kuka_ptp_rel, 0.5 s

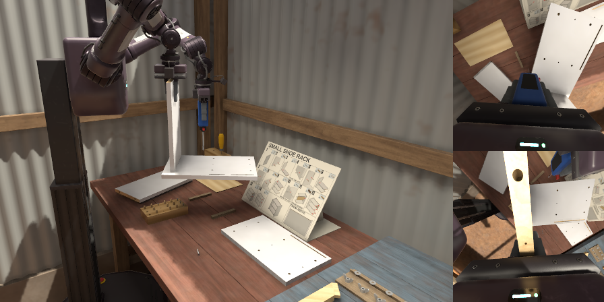R joints 145 44 -106 139 -73 43 110, 307 -126 510, 0 2 -100, 97 -25 -1, 16. L joints 117 12 -109 99 -72 24 -9, 446 2 409, 0 -1 -100, -10 -99 1, 42. Torso joints 870. Base. Camera 204 -1379 711, 23 92 -31, 97 -24 1

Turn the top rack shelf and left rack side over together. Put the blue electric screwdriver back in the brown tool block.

R: PTP_REL {A1 0.13, A2 0.31, A3 0.06, A4 0.26, A5 -0.07, A6 0.08, A7 0.00}
R: GRIP(0.0)
L: PTP_REL {A1 0.05, A2 -0.51, A3 0.03, A4 -0.16, A5 -0.23, A6 0.04, A7 0.26}
L: GRIP(31.8)
SET_base({forward 21.7, left 39.2, turn_left -0.04})
